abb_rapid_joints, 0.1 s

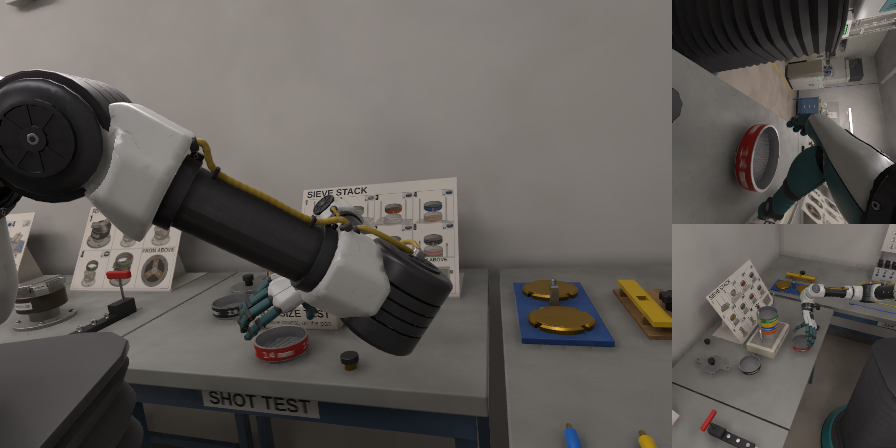R joints 6 54 103 108 -82 -122, 420 -298 56, 53 39 -75, -52 85 8, 96, tips 15 -20 119, 22 114 119, 4 115 121, -13 115 117, -28 109 99. Torso joints 335. Base. Camera -370 -375 367, 98 -6 -17, -8 -99 -11
MoveAbsJ [6.3,54.1,102.7,108.4,-81.7,-122.3], vmax, fine, tool0;
g_MoveTo 96.0;
Set_thumb [15.2,-20.4,118.7];
Set_index [21.6,113.5,119.4];
Set_middle [3.7,114.8,121.2];
Set_ring [-12.9,115.1,117.2];
Set_little [-27.9,109.4,98.7];
Set_torso [335.0];
Set_base [0.0,0.0,0.0];

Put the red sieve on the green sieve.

MoveAbsJ [6.1,54.3,102.8,108.7,-81.3,-122.4], vmax, fine, tool0;
Set_thumb [15.1,-20.6,118.6];
Set_index [21.5,113.6,119.4];
Set_ring [-12.9,115.3,117.1];
Set_little [-28.8,112.1,95.9];
